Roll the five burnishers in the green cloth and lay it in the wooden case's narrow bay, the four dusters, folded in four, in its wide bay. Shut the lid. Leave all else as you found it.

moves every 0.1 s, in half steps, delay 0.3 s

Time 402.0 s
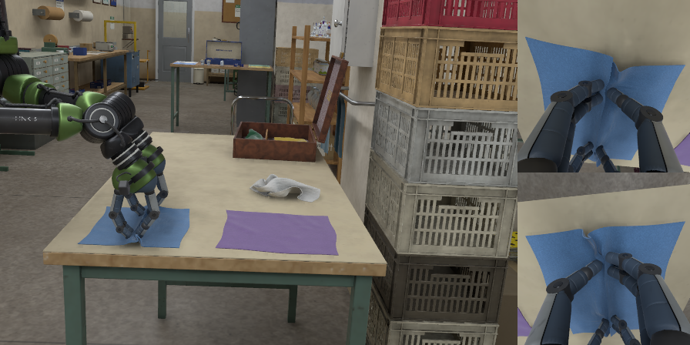C514 R438606529499600500400499497004t500490646i512510647m488511647e345535492 L437606566499600500600501508003t500513646i512493648m488493648e342535599

Rt500505498i500496498m500496498 L498502501t500489496i500507496m500510497
R497506497t500509496i500493497m500493497 L498502501
R497504499t500512495i500491496m500492496 L498504501
Ri500491497
Rm500492497 Lt500493497
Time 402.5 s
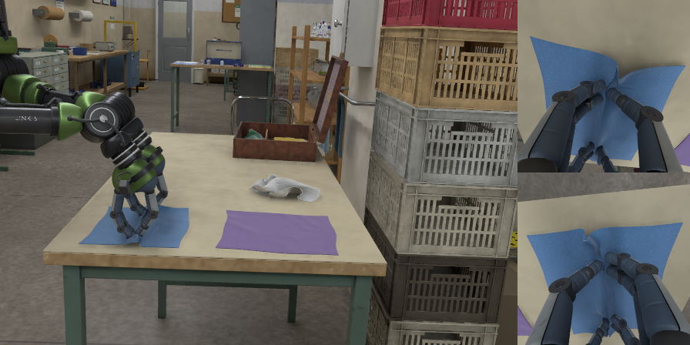C514 R438606530499600500400499497001t500491646i512509647m488509647e345535492 L437606566499600500600501508000t500512645i512495647m488494647e342535599

hold
R497506499
L498502501
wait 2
R497504497t500513494i500489495m500489495 Lt500489496i500509497m500510496
R497502497t500515493i500487495m500488495 L498500501t500488495i500510496m500511495
R496494499 L496492499
R494486500 L496484499i500510495
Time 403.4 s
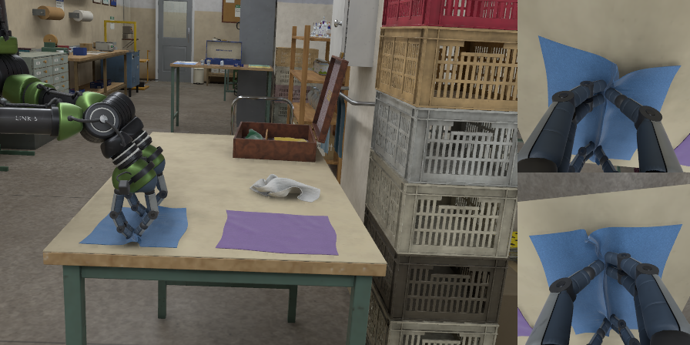C514 R438606530499600500400499497000t500493646i512509647m488509647e345535492 L437606566499600500600501508000t500510645i512495646m488495647e342535599

R492474501 L493472498
R490464501 L490462497
R491460503 L490460495
R491464503 L490464497
